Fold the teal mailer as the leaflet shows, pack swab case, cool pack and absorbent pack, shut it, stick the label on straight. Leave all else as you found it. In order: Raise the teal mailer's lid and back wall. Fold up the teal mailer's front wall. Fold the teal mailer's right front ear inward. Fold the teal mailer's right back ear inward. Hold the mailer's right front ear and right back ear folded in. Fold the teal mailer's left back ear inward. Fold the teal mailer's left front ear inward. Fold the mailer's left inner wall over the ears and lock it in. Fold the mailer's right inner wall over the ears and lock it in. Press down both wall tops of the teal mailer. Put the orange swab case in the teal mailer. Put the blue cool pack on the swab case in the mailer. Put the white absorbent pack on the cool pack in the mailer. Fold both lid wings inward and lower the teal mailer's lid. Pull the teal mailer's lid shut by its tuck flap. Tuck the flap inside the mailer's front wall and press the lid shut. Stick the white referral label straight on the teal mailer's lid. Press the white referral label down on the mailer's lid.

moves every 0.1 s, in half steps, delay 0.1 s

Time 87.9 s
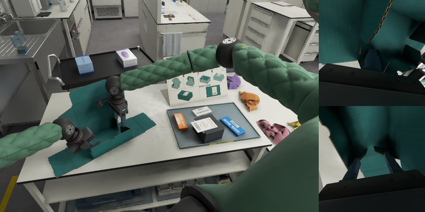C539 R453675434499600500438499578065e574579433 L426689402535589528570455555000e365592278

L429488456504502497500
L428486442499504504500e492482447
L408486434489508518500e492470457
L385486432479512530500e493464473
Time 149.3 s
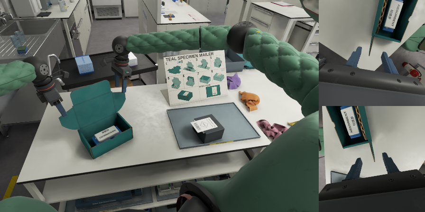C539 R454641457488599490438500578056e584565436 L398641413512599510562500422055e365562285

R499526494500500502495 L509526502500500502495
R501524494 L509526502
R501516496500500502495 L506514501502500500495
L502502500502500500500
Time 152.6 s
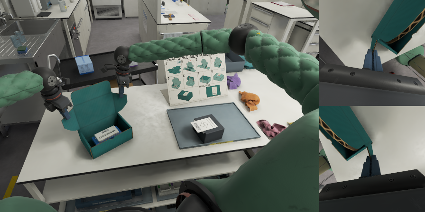C539 R454649453484599496474499597002e586567436 L402649411507599514588501453002e364564284

R504496477500564498500 L523496494500436500500e506500519
R500496478500564498500 L524496496500436498500e505500526
R499498476500564500500 L526498497498434498500e508504529
R496496478500564500500 L524496499498436498500e509500537
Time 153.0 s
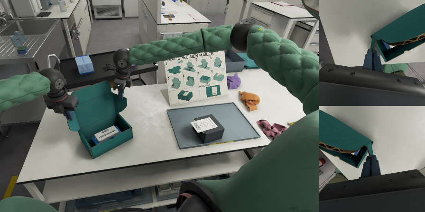C539 R455648448485599504519499598002e587562436 L406648410501599516600500496002e364563285

R496502478498564500500 L527502501498436500500
R490496481498560500500 L522496506500440500500
R490500481500558500500 L522498506500442500500
R491496483500554500500 L520496506500448500500
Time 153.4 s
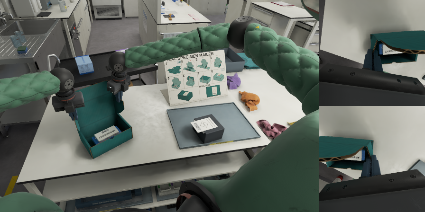C539 R453649445488599510559500580002e583560435 L411649411493599514592501540002e366563289

R493496485500550502500e464504493 L518496507502450500500e512502541
R497496486503538504500e475504495 L517496503504462501500
R502498487505524507500e485502497 L516498497507476505500
R509504484515512513500 L516504487514486512500
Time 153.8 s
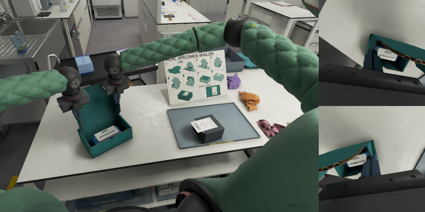C539 R451649442490598515582500558002e579558434 L414649412488598513575500566002e367562294

R518510478524504518500 L519510480524496518500
R525516473533500524500 L523516471531502527500
R529524470538496531500 L526524467538504531500
R531532470543494533500e519524505 L526532467541504535500e498538488
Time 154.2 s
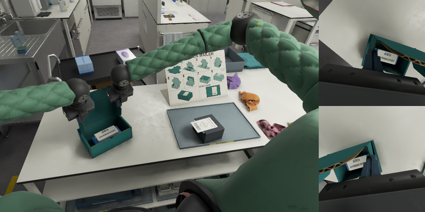C539 R455653437474590536582502556002e586557436 L418652407472590534574498567002e365566289

R531540470547496534500e526558507 L526538467544504537500e502550498
R524542475547496534500e521588504 L521542472544502539500e503556507
R522550477545496534500e519608503 L519548474542502539500e507566515
R517544484543498533500e509600496 L515542481541502535500e510564521
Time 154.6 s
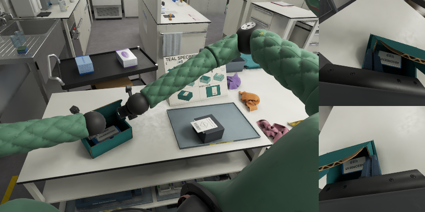C539 R459660432455568558580502560002e591566437 L422660402454568557576497565002e365573287

R515544483540500531500e503600493 L513544483538502531500
R510534488531500527500e498586490 L510532490533500526500
R508528490524500522500e496568491 L508526490526500519500
R507516495514500512500e495542493 L505514495514500512500
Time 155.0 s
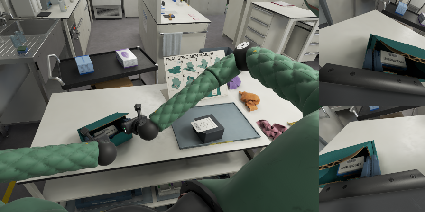C539 R461668429443541572579503561002e593584436 L424668399443541571577497564002e367586291

Re493522495 L504502497505500505500
R502498500
hold
L502496500500500500528
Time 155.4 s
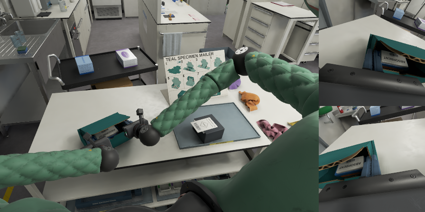C539 R462670429442536573579503561002e593589435 L424670399442536573577497563002e368589292

L502496500
hold
R502498500500500502500 L502496500
hold
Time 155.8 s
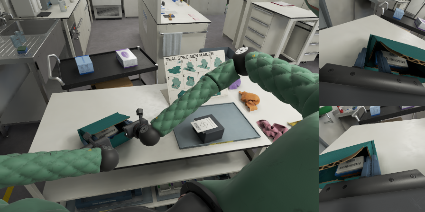C539 R462670429442536573579502561002e593589435 L424670399442536573577497563030e368589292

hold
L506496497500500500510
L512492488
L519488472
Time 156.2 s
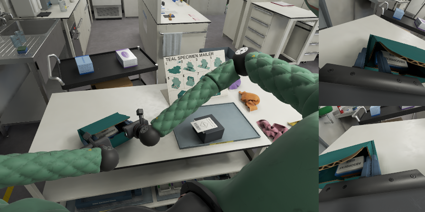C539 R462670429442536573579503561002e593589435 L424670399442536573577497563030e368589292

L512482443
L498474423498502498503e482484436
L471448442487512486500e470438398
L451422477475522474504e467404366
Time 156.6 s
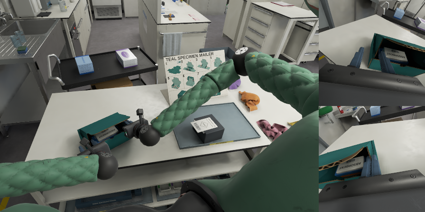C539 R461670429442536573579503561002e593589435 L425666387443538573578497562043e366588284

L448418506467530467500e478402372
L460434526465532464508e489418408
Re496506499 L483462548466532462500e496436468
Re496504499 L502488563469532463508e501446524
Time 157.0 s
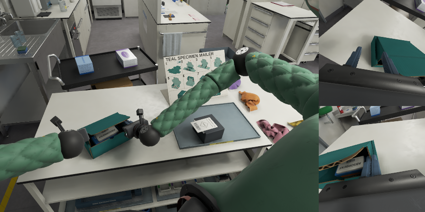C539 R462670429442536573579503561002e594589435 L415652389471565570588490546055e361570259

L510506565469530465500e502450555
L513508561472528469500e505454568
R502496500500502500500 L512508555474524470509e508462576
R502492498498502498500 L513508548476524472500e510486575
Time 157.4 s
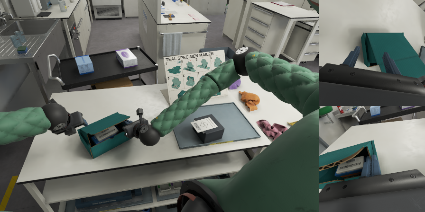C539 R461670429442536573579503561002e593589435 L416653404505583555592475530072e362557269

R502488498493500495500 L513506548476524472500e509516571
R502484500488500492500 L514504552474524470508e510548575
R500478502486500488500 L515508558471526467500e512568587
R499472504481500483500e493454505 L518508562471530465508e523568601
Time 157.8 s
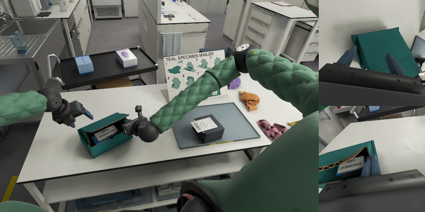C539 R461668429444543571579503561002e594586436 L418655414527588539590462521080e363560278

R496466509476500480500e487438505 L519506566469532463500
R494464509472500481500e484434503 L519504568466534462508
R494466511474502481500 L519504570466534460500
R496470509478502482500 L520508565469532463500
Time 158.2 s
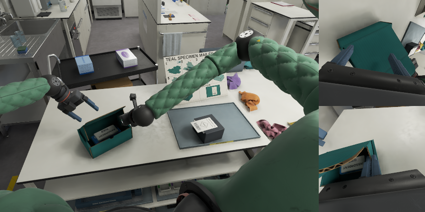C539 R460662431452563561580502560002e593573437 L421657428556582509581443512096e369571299

R495476507483500487500 L531522555475526474500
R496482503491500494528 L545540542479520486496
R500488500496500499500 L551552523488512502500e559538587
L546550506496504511500e539522554
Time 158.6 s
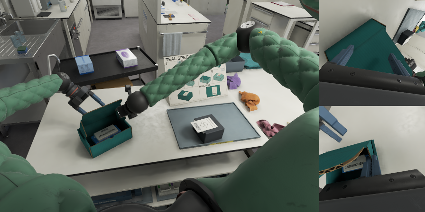C539 R458659433458573554580502560014e591565437 L427664439569571484572432510092e381583324

L526526497
R505494493502500500510
R510484488
R519472482502498498500e502482500
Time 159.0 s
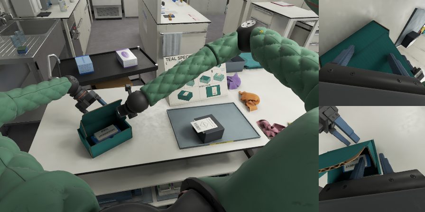C539 R459657431458573554580501560040e592563437 L431669439565574484576435510092e384584328

R528456476503490493500e512462500
R533448480505480485508e512442498
R529454494512466475500e507428495
R522464508517458470505e496420491
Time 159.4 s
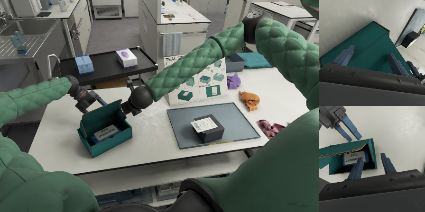C539 R464650428458575552573494568048e595556437 L432669440565574484576435510092e384584328

R519476513518454468500e490430488
R515474515518452468505e487424484
R511474514518454468500
R508474509518452468506
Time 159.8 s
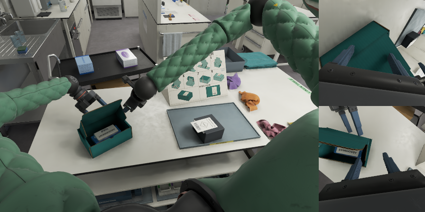C539 R467644431458577548543470585058e595538434 L431669439565574484576435510092e384584328

R507474505518452468500e474444481
R505474503519454470505e486470488
R502476502519454470500e486482492
R500476502518452468506e489492496
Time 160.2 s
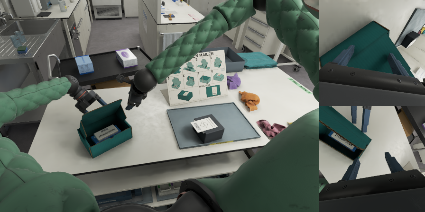C539 R468640432461580545505453588069e592525430 L431669439565574484576435510092e384584328

R500474502518452468500e480478490
R500476500518452468505e475478488
R498474498521452470500e485496497
R498478498517458472500e490510502
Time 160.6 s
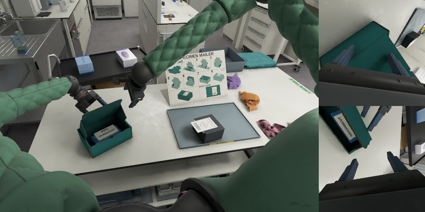C539 R467635433464583543464446576080e591518428 L432669439565574484576435510092e384584328

R502486502511476484500e490512502
hold
hold
R504498497500500500500
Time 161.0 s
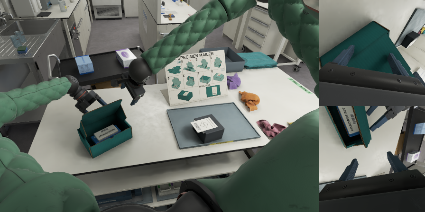C539 R466633433466584543448445565080e590518427 L431669439565574484576435510092e384584328

hold
hold
R483500483500500500495 L500496500500496500500
R463502468500500502500 L498496502500492498497
R449506459502500502500 L498498500499492496500
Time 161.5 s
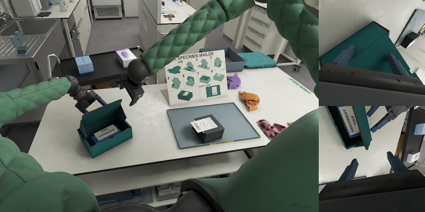C539 R464634431466584543448445565077e589518427 L431669440566574485575435511092e384584328

R452506460502502502495e434522494 L502498498499494496500
R454506460502500502500e435518492 L506498497500494498500
R456504461503500504495e440522493 L506496497500494500500
R456504460e440526493 L506496497
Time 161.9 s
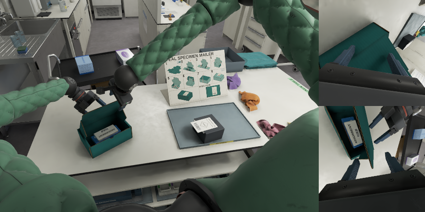C539 R453635423465583544448444565065e577520426 L431669440568572488573434515089e383585326

R458502463502500502495e441526491
R473500477e458522494
R492498491500500502495e479516498
Re492512501
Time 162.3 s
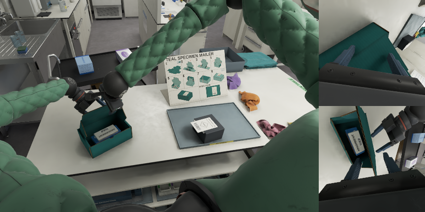C539 R446636418465582546449442564055e567522424 L431669440568572488573434516089e383585326

R506498499500500500495
hold
R502498498500500500495
R502496498
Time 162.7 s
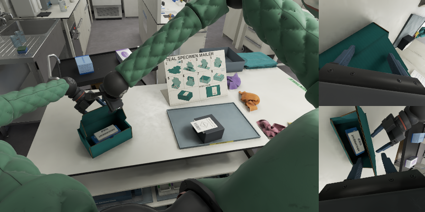C539 R446636418465582545449442564045e567522424 L431669440568572488573434516089e383585326

R502496498500500500495
hold
R504498499500500500495
hold
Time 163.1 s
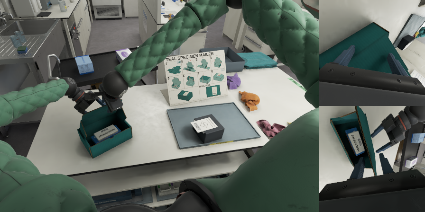C539 R446636418465582545449442564035e567522424 L431669440568572489573434516089e383585326

R504498499500500502495
R504496497
R504496497500500500495
hold
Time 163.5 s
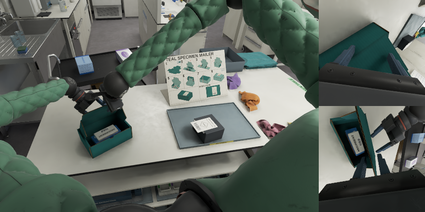C539 R446636418464582545450442564025e567522424 L431669440568572488573434516089e383585326

R504498499500500500495
hold
R504498497500500500495
R502496498
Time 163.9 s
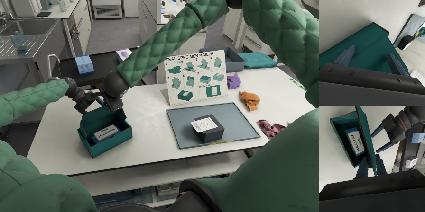C539 R446637418464582545449442564015e568522424 L431669440568572488573434516089e383585326

R502496498500500500495
hold
R504496499500500500497
hold
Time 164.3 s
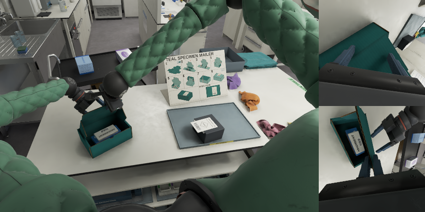C539 R446636418464582545449442564004e567522424 L431669440568572488573434516089e383585326

R504496499500500500497
R504498497
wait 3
R504498497500500500505
R504498497502500502500
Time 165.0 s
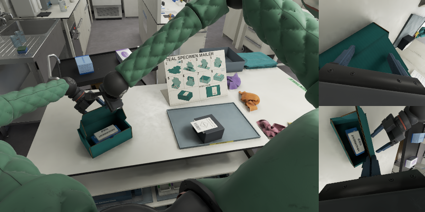C539 R446636418464582545449442564002e567522424 L431669440568572488573434516089e383585326

R506500497509500506500
R507504495517500513500
R509508492529500523500
R510512490540500531500
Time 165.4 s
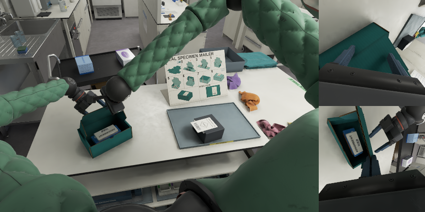C539 R446637417460575552453434559002e567523424 L431669439568572489573434516089e383585326

R510516490546500536500e472574511
R509516492550500539500e463582509
R505516493550500539500e461594507
R504520491551500541512e477638517
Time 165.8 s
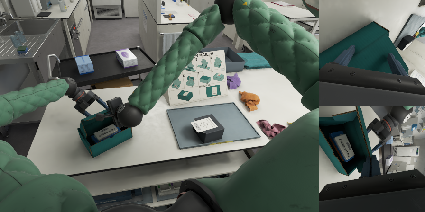C539 R448641415444544571473410534002e564535426 L431669440568572489573434516089e383585326

R503520495550500539500e504674524
R504520497547500536540e522682520 Le514510520
R506526501529500523536e518634509 L506498497498498498500
R504532501507500507500e506568501 L506496497
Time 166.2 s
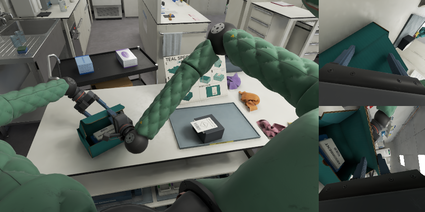C539 R448645414438504578497400503041e564564430 L431669440568572489573434516089e383585326

R502536500493500495500e500532498 L505494495500500500500
R502546498486500488500e502524500 L505496495500502502500
R504546497478500482500e509514502 L505498495499504504500
R506540499471500477500e513502504 L506498497499506504500
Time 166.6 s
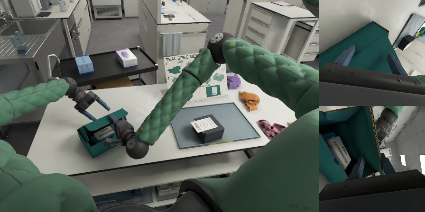C539 R448654414438511578494401508045e565573431 L431669439567573488574434515089e383584326

R506534499467500474500e515490505 L506498497501506504500
R506530499464500470500 L506498497501506506500
R504526497460500469500 L505498495500508508500
R505524493457500467500e511472504 L507498495500512512500
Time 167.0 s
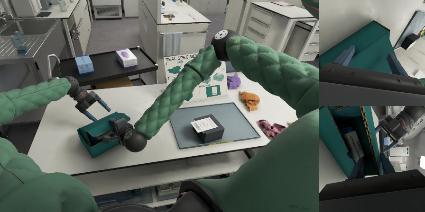C539 R449661414444540572475409531045e568571432 L432670439564575485577437512089e383583327

R510526488460500469500e502474502 L507502493503514514500
R510528488464500470500e498480500 L508506490503516518500
R510534488471500477500e498498500 L508508490502514520500
R507532493481500483500e494506499 L511506492502512522500
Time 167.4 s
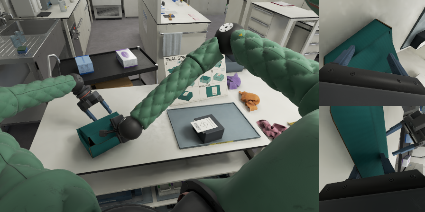C539 R451666411455568558458427553044e571565432 L432671438553583481584446502089e385580330

R507534495488500490500e491518498 L511506492502510522500
R506530497e491520498 L510506490502510520497
R507530495 L509506492501508518500
R507524495 L509504492501506518500
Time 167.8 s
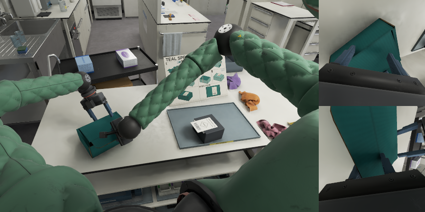C539 R452672409458574553454433558044e570566432 L433672437538590480591460494087e386575332

R512512490 L507504495501504516500
R513498485 L505504495501502514500
R512494488 L505500495502500510500
hold
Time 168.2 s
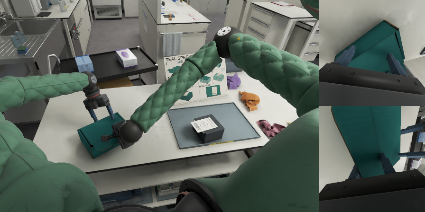C539 R454675407458574553454433558045e570568432 L434674436527594480595471491086e387571334

L502496498
hold
R502498500
hold
L504498499
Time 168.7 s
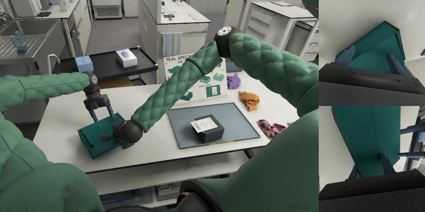C539 R454674407458574553454433558045e570568432 L434674436526594480595472491086e387571334

hold
hold
hold
R528474489 L502500500501504508500
R554450484498504498497 L502502500501506514500
